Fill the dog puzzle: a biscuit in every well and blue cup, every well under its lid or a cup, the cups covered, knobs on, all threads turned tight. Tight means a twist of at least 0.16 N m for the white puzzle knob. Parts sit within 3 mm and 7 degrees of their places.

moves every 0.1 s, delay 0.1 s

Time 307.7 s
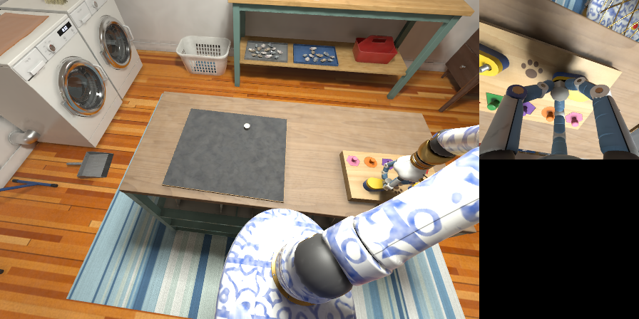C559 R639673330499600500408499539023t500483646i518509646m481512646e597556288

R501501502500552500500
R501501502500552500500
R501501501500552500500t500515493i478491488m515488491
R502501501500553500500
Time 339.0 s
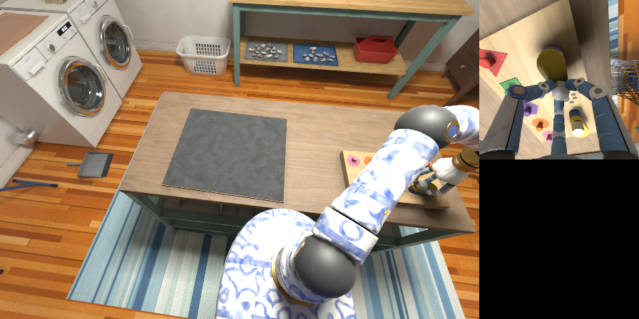C559 R670671328500600500413500451022t500483646i517509647m482511647e594581318

hold
R500502501
Rt500512494i482493491m518491491
Rt500504499i494498498m506497498
Rt500499500i501500500m499500500
Rt500499500m499500500
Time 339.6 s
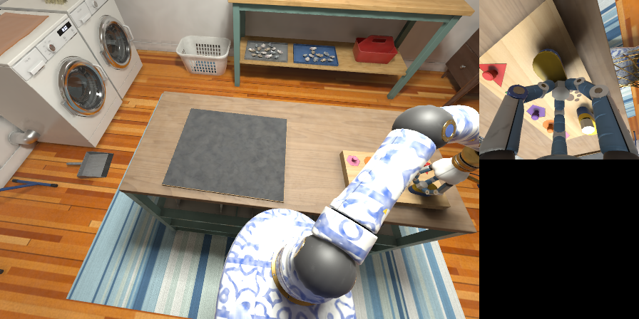C559 R670671328500600500408500460024t500483646i518509647m482511647e593582318

Rt500498500i500501500m498501500
Rt500498500i501501500m498501500
Rt500494500i504503500m495502500
Rt500493500i505504499
Ri503503499m498501499
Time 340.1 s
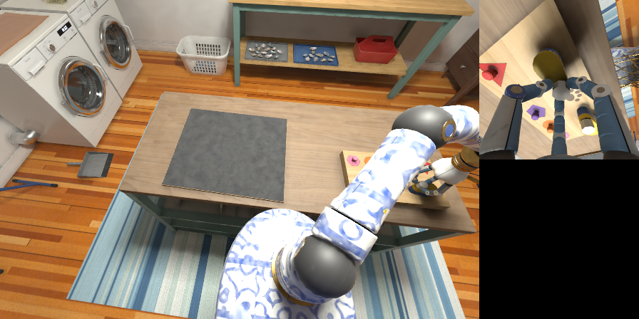C559 R670671328500600500408500460031t500479647i521511647m479513647e593582318

hold
R500501499500496500500
R500501500500478500500i499500500
R500501500500458500500
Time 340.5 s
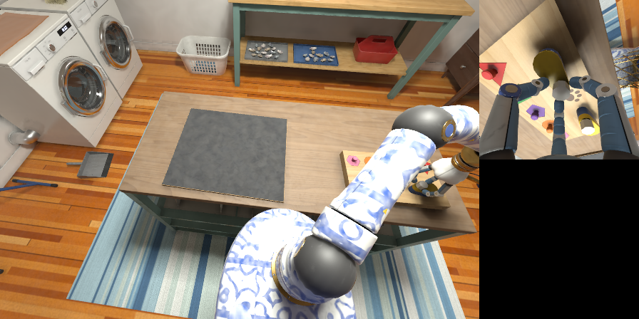C559 R670672328500600500409500458038t500473647i524514647m477514646e593582318

R500501500500448499500
R500500500500447499500
R499500500500447500500e503493493
R500501500500447500500
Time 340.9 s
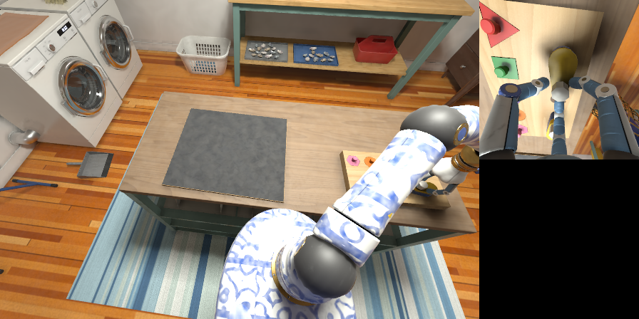C559 R670672328500600500459500409038t500473647i523514647m477514646e595578314

R500501500500446499500
R500501499500447499500
R500501500500447500500
R501501500499447500500
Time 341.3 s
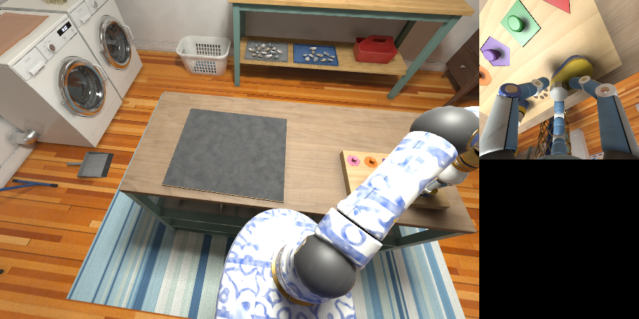C559 R669672328500600500546500411038t500473647i523514647m477514646e598575310

R500501500499447500500
R499500500500446500500
R500500500500447500500
R500501500500447500500
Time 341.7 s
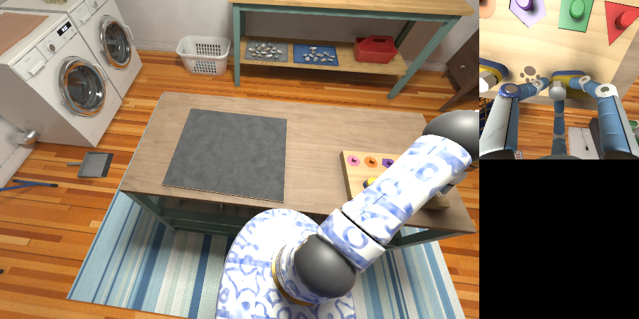C559 R669671328500600500596500473038t500473647i523514647m477514646e600573305

R500501500500447500500
R500501499500447500500
R500501500500447500500
R500501500500447500500
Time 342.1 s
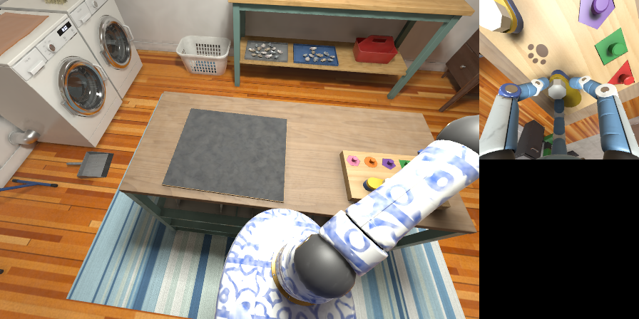C559 R669672328500600500586500551038t500473647i523514647m477514646e603572300

R500501500500447500500
R500501500500448500500
R500501500500447499500
R500501500500447499500
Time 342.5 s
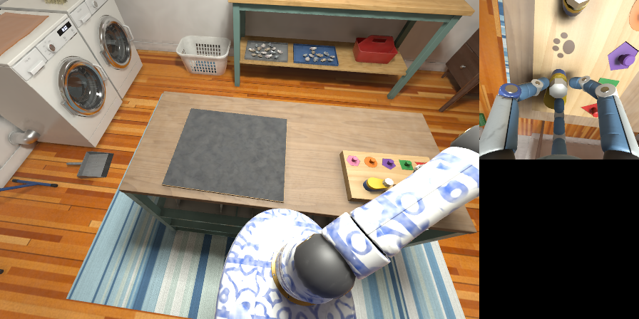C559 R670672328500600500533500594038t500473647i523514647m477514646e605571297

R500500500500447500500
R500500500499447500500
R500501500499447499500
R499501500500447499500
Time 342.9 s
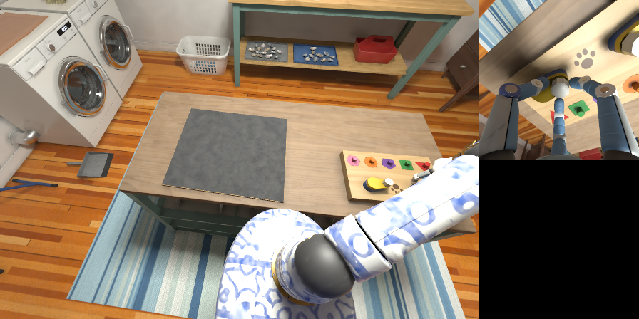C559 R670671328500600499455501589038t500473647i523514647m477514646e608571292

R499501500500447500500
R500501500500447500500
R501501500500447500500
R500501499500447500500
